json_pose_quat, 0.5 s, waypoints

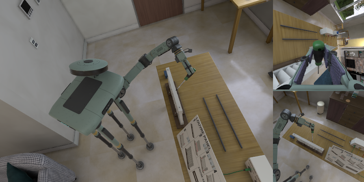R 481 -546 1176, -46 -68 -57, -57 -27 78, 32. Base. Camera -295 -839 2170, 40 47 -79, 47 -84 -26
{"arm": {"position": [0.481, -0.546, 1.176], "rotation": [0.460, 0.794, -0.393, -0.061], "gripper": 0.032}, "base": [0.000, 0.000, 0.000]}

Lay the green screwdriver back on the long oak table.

{"arm": {"position": [0.562, -0.519, 1.087], "rotation": [0.352, 0.913, -0.171, -0.115], "gripper": 0.000}}
